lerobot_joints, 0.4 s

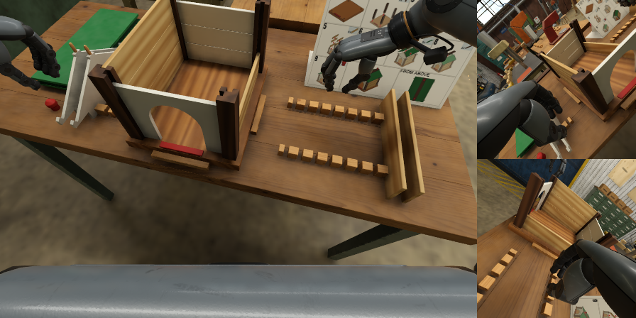R joints 46 84 -41 112 114 -61 -35, 537 -237 162, -1 3 -100, 36 93 2, 19, tips 17 30 123, 25 64 125, 6 65 125, -14 65 121. L joints -7 74 28 125 87 -79 3, 477 381 241, 0 0 -100, -91 42 0, 22, tips 17 -27 124, 25 -66 125, 6 -66 124, -14 -66 121. Torso joints 628. Base. Head 0 60. Camera 117 0 545, 50 0 -87, 0 -100 0
{"right_j1.pos": 46.1, "right_j2.pos": 83.9, "right_j3.pos": -40.5, "right_j4.pos": 111.8, "right_j5.pos": 113.7, "right_j6.pos": -60.7, "right_j7.pos": -35.4, "right_grip.pos": 19, "right_thumb_x.pos": 16.6, "right_thumb_y.pos": 29.5, "right_thumb_z.pos": 123.4, "right_index_x.pos": 25.1, "right_index_y.pos": 64.3, "right_index_z.pos": 124.8, "right_middle_x.pos": 5.6, "right_middle_y.pos": 65.0, "right_middle_z.pos": 124.5, "right_ring_x.pos": -14.2, "right_ring_y.pos": 65.3, "right_ring_z.pos": 121.0, "left_j1.pos": -6.8, "left_j2.pos": 74.3, "left_j3.pos": 27.9, "left_j4.pos": 125.4, "left_j5.pos": 86.6, "left_j6.pos": -79.0, "left_j7.pos": 3.3, "left_grip.pos": 23, "left_thumb_x.pos": 16.7, "left_thumb_y.pos": -27.3, "left_thumb_z.pos": 123.7, "left_index_x.pos": 25.3, "left_index_y.pos": -66.3, "left_index_z.pos": 124.6, "left_middle_x.pos": 5.6, "left_middle_y.pos": -65.9, "left_middle_z.pos": 124.4, "left_ring_x.pos": -14.3, "left_ring_y.pos": -66.1, "left_ring_z.pos": 121.1, "t1.pos": 627.7, "forward.pos": 0.0, "left.pos": 0.0, "turn_left.pos": 0.0, "pan.pos": 0.0, "tilt.pos": 60.1}

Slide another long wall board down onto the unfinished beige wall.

{"right_j1.pos": 34.1, "right_j2.pos": 95.9, "right_j3.pos": -34.4, "right_j4.pos": 108.8, "right_j5.pos": 127.8, "right_j6.pos": -62.7, "right_j7.pos": -56.1, "right_grip.pos": 20, "right_thumb_x.pos": 16.7, "right_thumb_y.pos": 28.6, "right_thumb_z.pos": 123.6, "right_index_x.pos": 25.2, "right_index_y.pos": 64.1, "right_index_z.pos": 124.9, "right_middle_x.pos": 5.6, "right_middle_y.pos": 65.2, "right_middle_z.pos": 124.5, "right_ring_x.pos": -14.3, "right_ring_y.pos": 65.3, "right_ring_z.pos": 121.0, "left_j1.pos": -6.8, "left_j2.pos": 74.3, "left_j3.pos": 27.8, "left_j4.pos": 125.4, "left_j5.pos": 86.6, "left_j6.pos": -79.0, "left_j7.pos": 3.4, "left_grip.pos": 23, "left_thumb_x.pos": 16.8, "left_thumb_y.pos": -27.4, "left_thumb_z.pos": 123.7, "left_index_x.pos": 25.7, "left_index_y.pos": -66.2, "left_index_z.pos": 124.6, "left_middle_x.pos": 5.6, "left_middle_y.pos": -66.0, "left_middle_z.pos": 124.5, "left_ring_x.pos": -14.6, "left_ring_y.pos": -66.2, "left_ring_z.pos": 121.1, "t1.pos": 627.7, "forward.pos": 0.0, "left.pos": 0.0, "turn_left.pos": 0.0, "pan.pos": 0.0, "tilt.pos": 60.1}
